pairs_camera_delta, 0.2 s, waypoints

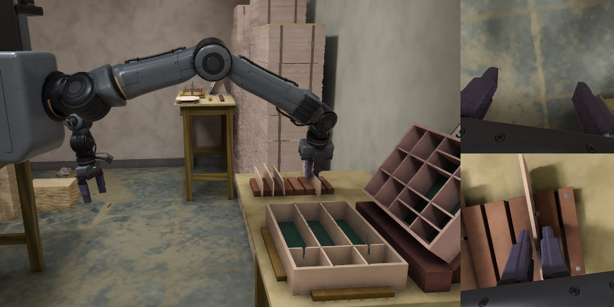R 259 65 1261, -2 81 59, 100 -3 6, 16. L -519 158 1522, 15 96 23, -23 26 -94, 94. Base. Camera 1291, -1 -97 -26

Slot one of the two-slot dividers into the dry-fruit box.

R: position x=+0 y=+0 z=+0 rotation rx=+0.0 ry=+0.1 rz=+0.0 grip=-13 | L: position x=+0 y=+0 z=+0 | base forward=+0 left=+0 turn_left=+0.0
